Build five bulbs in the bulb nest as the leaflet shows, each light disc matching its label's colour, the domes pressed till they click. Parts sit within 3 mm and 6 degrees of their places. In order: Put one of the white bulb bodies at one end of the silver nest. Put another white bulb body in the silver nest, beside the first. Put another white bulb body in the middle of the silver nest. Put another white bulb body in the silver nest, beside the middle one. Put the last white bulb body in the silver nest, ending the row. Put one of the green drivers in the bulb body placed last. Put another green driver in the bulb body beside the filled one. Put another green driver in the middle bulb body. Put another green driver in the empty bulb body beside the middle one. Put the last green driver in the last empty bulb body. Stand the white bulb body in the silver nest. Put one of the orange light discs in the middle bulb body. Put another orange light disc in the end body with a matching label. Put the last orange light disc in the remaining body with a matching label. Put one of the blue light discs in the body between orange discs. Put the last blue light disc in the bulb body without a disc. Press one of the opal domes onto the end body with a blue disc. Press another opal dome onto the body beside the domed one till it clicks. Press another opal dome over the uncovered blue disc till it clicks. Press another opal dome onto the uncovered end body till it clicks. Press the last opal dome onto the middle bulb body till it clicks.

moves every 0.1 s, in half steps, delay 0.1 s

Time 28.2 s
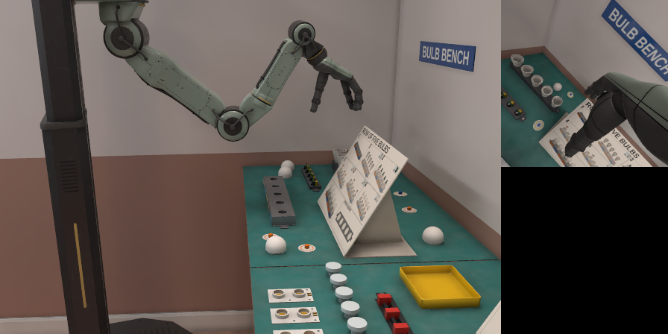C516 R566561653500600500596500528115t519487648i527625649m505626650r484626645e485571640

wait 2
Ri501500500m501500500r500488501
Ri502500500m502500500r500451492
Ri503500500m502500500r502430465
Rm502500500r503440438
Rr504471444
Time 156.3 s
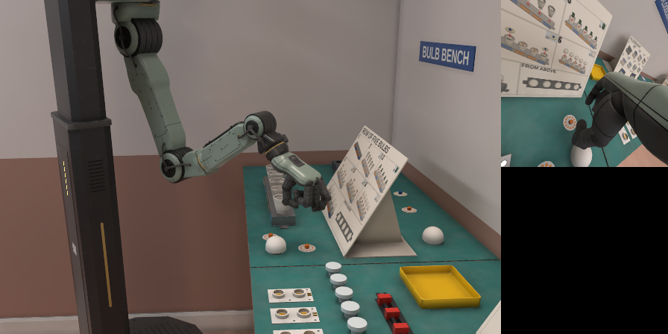C516 R534621567503600498581497441023t522526629i523582631m508553590r487549580e442601628

R501560492497498497500t500502500
R499534502
Rt500501500
R501502503t500503500
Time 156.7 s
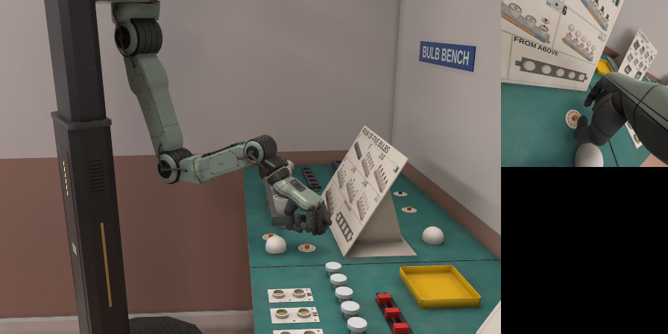C516 R535634564504600497582495444014t522532629i524578631m508553589r487549580e439602629

Rt500501499i500498499
Rt501504498i501495498m500500497r500500497
Rt500501500i500499500m500500501r500499500
Rt500503499i500498499m500500499r500500499
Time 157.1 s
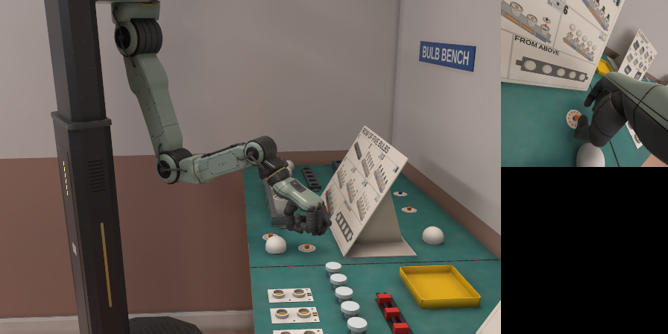C516 R535634564504600497582495443011t522534628i524576630m508553589r487549579e439602630

Rt500500501i499503501m500500502r500500502
R500508500
R500524500
R500534500
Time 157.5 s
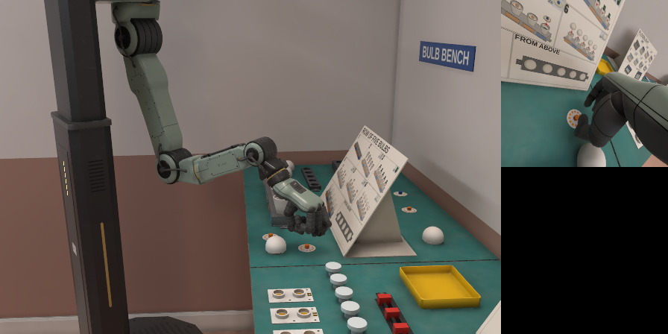C516 R535636564504600497582495443010t522536629i523577630m508552590r487548580e439602630

R500538500
R500534500
R498524499
R500512500
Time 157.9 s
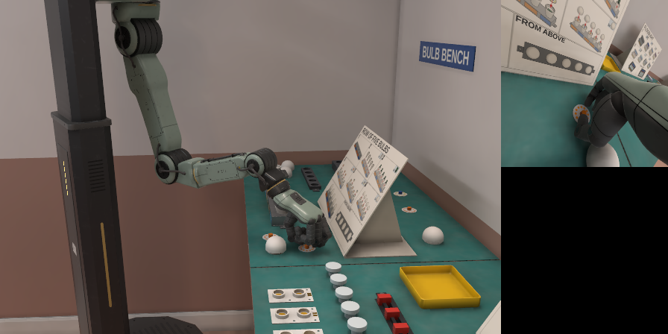C516 R535643564504600497582495444010t522536629i523577630m508552590r487548580e438603631

R500506500
hold
Rt500502500i500498500
Rt500505500i501495500
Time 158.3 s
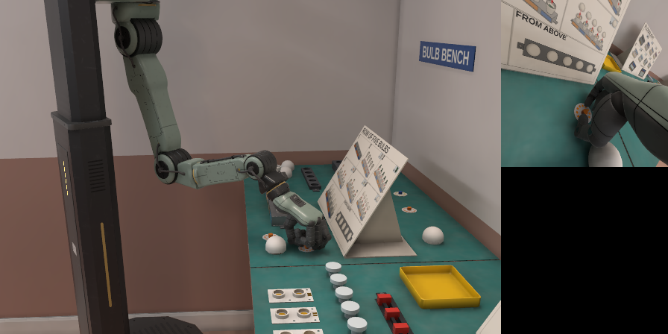C516 R535644564504600497582495443010t522536629i523577630m508552590r487548580e438603631

hold
Ri501495500
Ri500495500
R500500500t500496500i500495500
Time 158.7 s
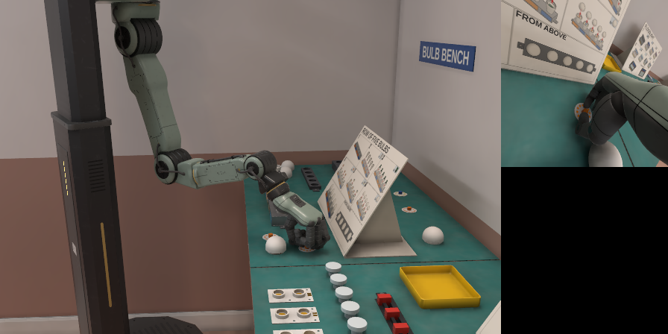C516 R535644564504600497582495443002t522540628i524572631m508552590r487548580e438603631

Ri500495500
Rt500500499i500499499m500500499r500500499
Rt500504499i500498498m500500497r500500497
Rt501507498i501497497m500500496r500500496
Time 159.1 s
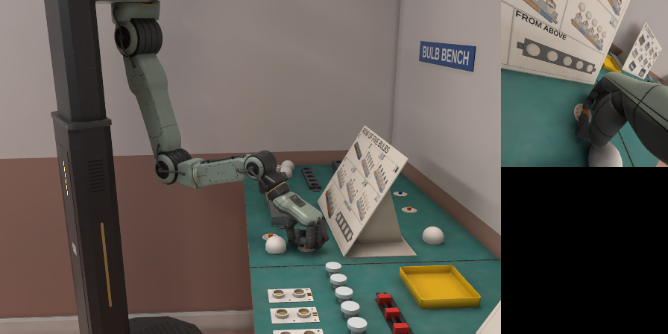C516 R535644564504600497582495443003t522538628i525568630m508552589r487548579e438603631

Rm500500496
Rt500505498i501495498m500500496r500500496
Rt500505499m500500496
Rm500500496r500500497
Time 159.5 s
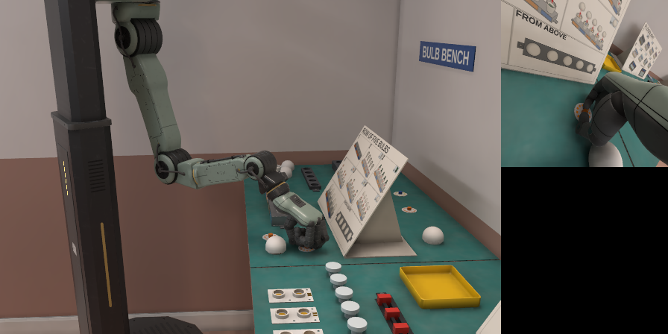C516 R535644564504600497582495443000t522541628i525568630m508553584r487549575e437603631

Rm500500496r500501497
R500496500
R500484500t501505498m500500496r500501497
R499466502
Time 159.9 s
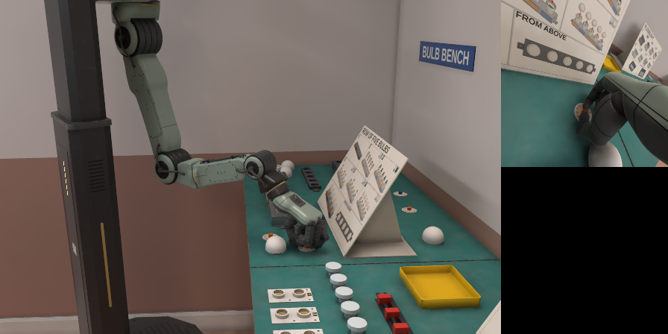C516 R535644564504600497582495443000t522541628i525568630m508553580r487550571e437603631

R499440508500498500500m500501497r500501497
R498420518502496501500
R496414537501494503500
R491420556501494503500r500501499
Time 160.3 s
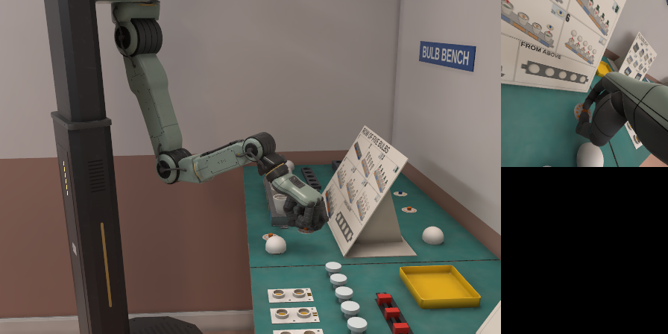C516 R534629567505600497583494445001t522541628i525568630m508554576r487551568e439602630

R488438576501494503500
R485458592503494503500
R485478598503494503500
R485492603501494503500
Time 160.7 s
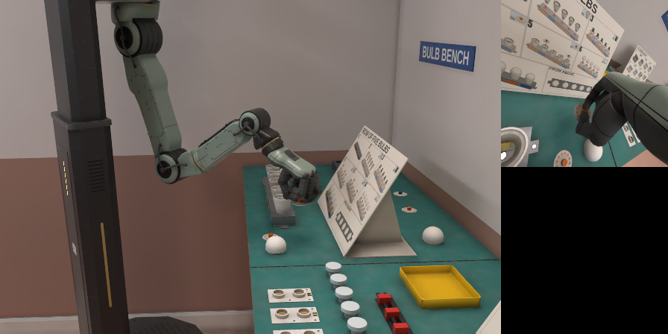C516 R532617585504600497586496449001t522541628i525568630m508554576r487551567e438603635

R484498605501492503500
R483498604503492503500
R483498602503492503500
R483500602503492503500
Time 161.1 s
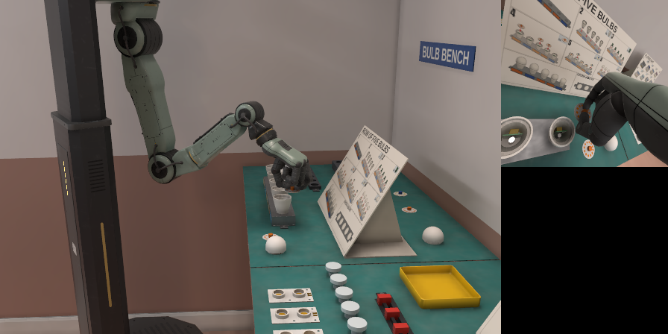C516 R528616607502600498588497453001t522541628i525568630m508554576r487551567e430606643

R484500605504494501500
R484498605504494501500
R483498604503492503500
R483498602
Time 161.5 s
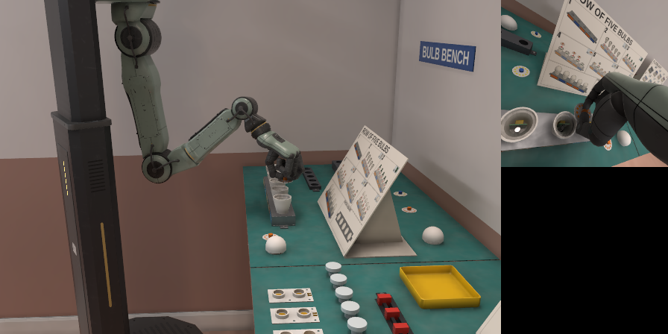C516 R524616630501600499591498458001t522541628i525568630m508554576r487551567e424607648

R485500603501494503500
R485502597502494501500
R490514571504496501500
R494524540
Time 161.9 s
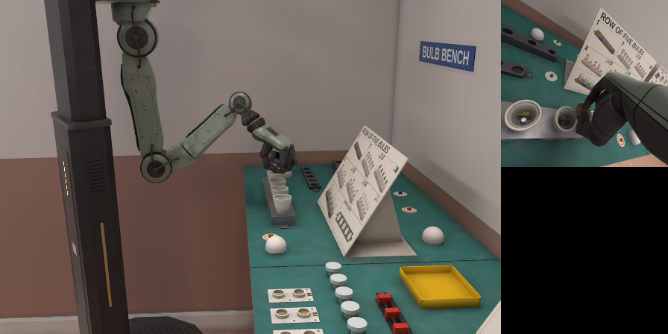C516 R521616651501600499592499461001t522541628i525568630m508554576r487551567e421607650

R497518516
R499506504
hold
hold
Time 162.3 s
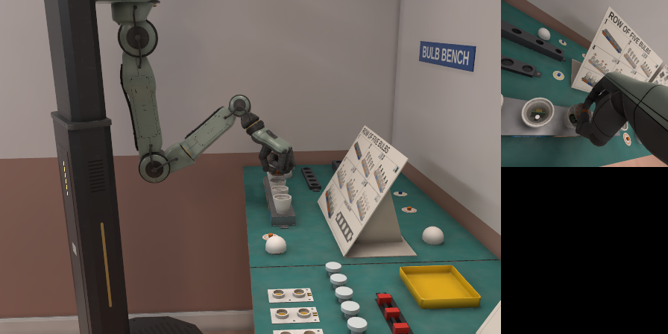C516 R520619655500600500592500462001t522541628i525568630m508554576r487551567e419607650

R501514503
R501526503
R502528501
R500520500
hold
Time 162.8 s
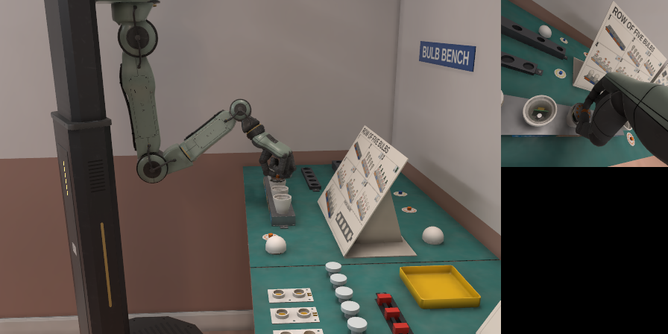C516 R521623655500600500592500462001t522541628i525568630m508554576r487551567e417607650

R500504500
hold
R500500500
Rt501504499i501496499
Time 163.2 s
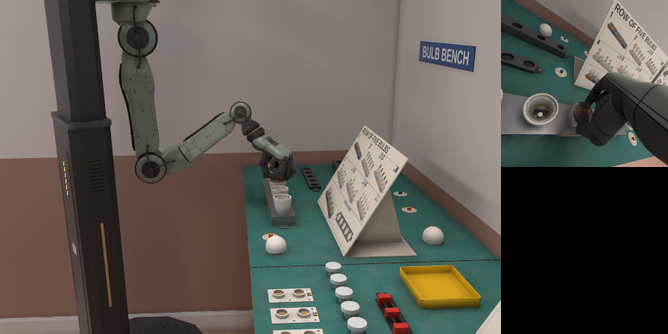C516 R521625655500600500592500462001t522541628i525568630m508554576r487551567e416607650

Rt500501500i500499500
Rt500499500i500501500
hold
Rt500499499i500501499
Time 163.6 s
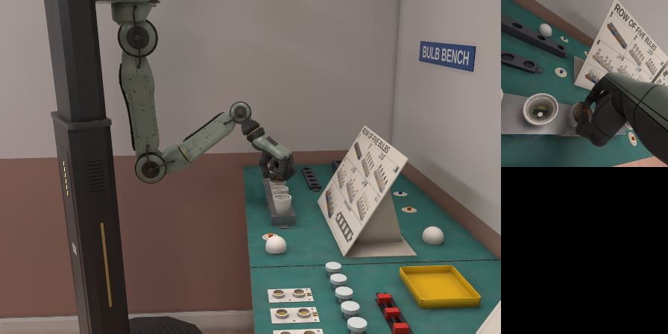C516 R521625655500600500592500462002t522540629i525569631m508554576r487551567e416607650

Rt500499500
Rt500497500i499503500
Rt500497500
Ri499504500m500499503r500499502
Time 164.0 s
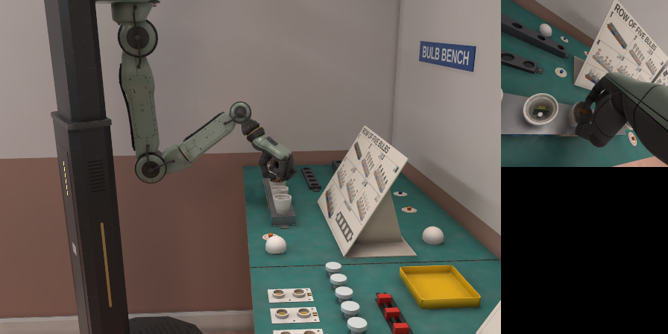C516 R521625655500600500592500462005t522538628i524571630m508554576r487551567e416607650

Rt500500501i500503500m500499507r500499506
Rt500501500m500498509r500497508
Rm500500507r500498508
Rt500501500m500500505
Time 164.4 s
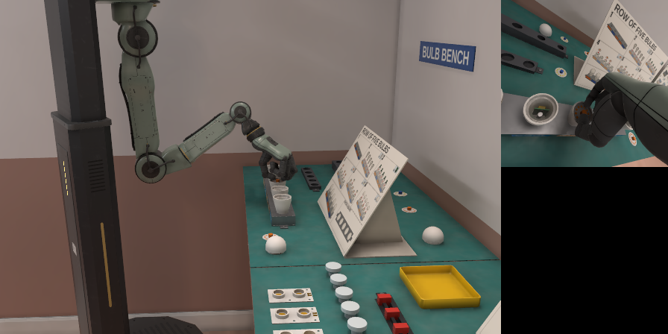C516 R521625655500600500592500462007t522537628i524574630m508552584r487549574e416607650

hold
Rr500500501
R501496498t500498500i499503500m500500501r500500501
R499478491500498500500m500500502r500500501
R495464477500496500500r500500502
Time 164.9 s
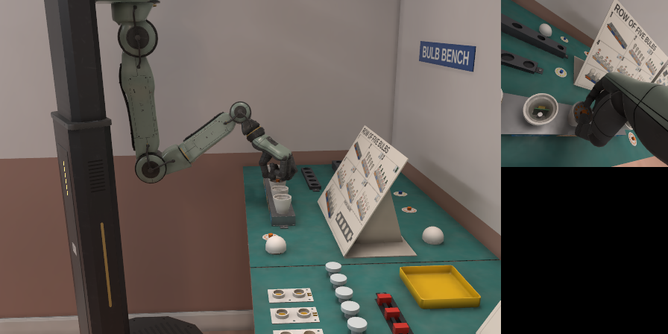C516 R521624655500600500592500462007t522537629i524575630m508552587r487548578e416607650

R493474447500492500500
R491490418498490499500
R488498407499488497500
R486500408499486497500
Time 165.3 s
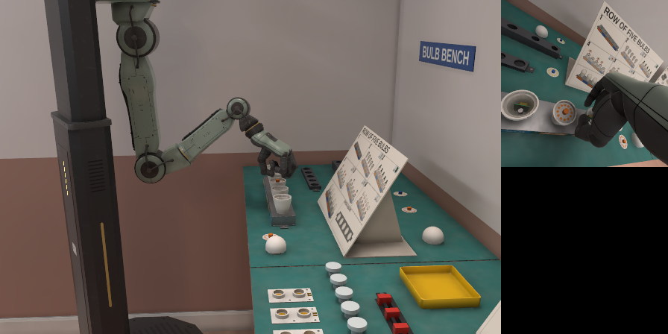C516 R520619644501600500594500467010t522536628i523577630m508552589r487548580e416607649

R488500409499486497500
R489500409499486497500
R489500409498486499500
R488500407498484499500
